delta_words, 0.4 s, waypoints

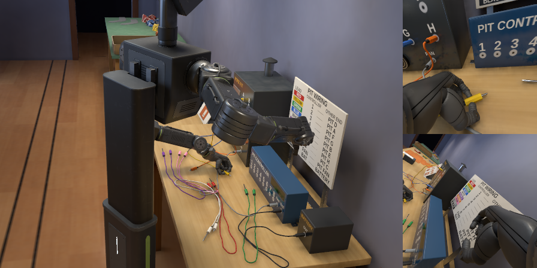R 361 648 1320, 12 94 32, 35 -34 87, 13, tips 14 21 91, 14 58 92, 6 37 62, -8 34 56, -18 33 50. L 168 996 1728, 33 86 -38, -76 0 -65, 3, tips 15 -26 90, 16 -48 92, 5 -36 58, -8 -34 52, -17 -33 47. Base. Camera 994, 2 42 91, 100 -5 0

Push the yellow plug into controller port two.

R right 0 open 1t500500500i500499500m500500500l500500500 L up 4 tipnear 3 cw 1 tipright 2 close 3t500492497i501508496m500499497r500499498l500499499 B500500500
